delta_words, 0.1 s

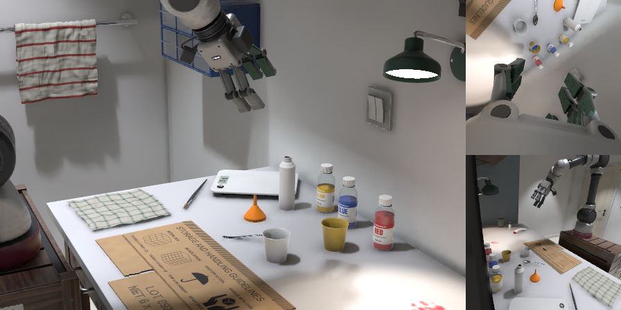R 41 290 1304, 50 78 37, 28 -55 79, 75. Camera 667, 0 31 95, 100 1 0

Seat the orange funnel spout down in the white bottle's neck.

R right 23 down 12 away 63 tipaway 12 cw 10 tipleft 1
